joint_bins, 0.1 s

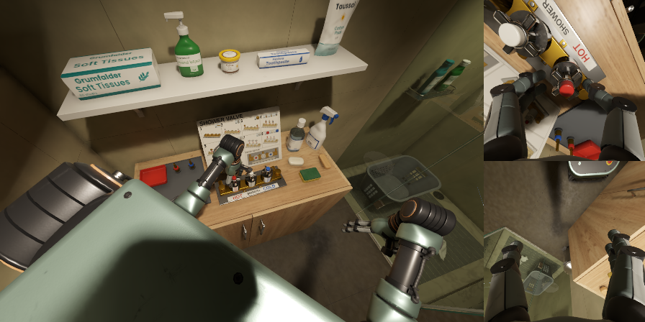R joints 11 4 103 4 -114 -89, 461 -257 1013, 0 0 -100, 0 100 0, 126, tips 0 -75 146, 12 74 147, -12 74 147. L joints 6 9 96 10 -101 7, 449 289 944, 0 0 -100, -99 -10 0, 56, tips 0 37 146, 12 -36 147, -12 -36 147. Torso joints 909. Base. Head 32 54. Camera 116 39 1661, 50 31 -81, 53 -85 0

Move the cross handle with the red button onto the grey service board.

128 128 128 128 128 128 255 128 128 128 128 128 128 128 128 128 128 128 128 128 128 128 102 128 124 128 128 131 128 128 131 128 128 128 128 128 128 128
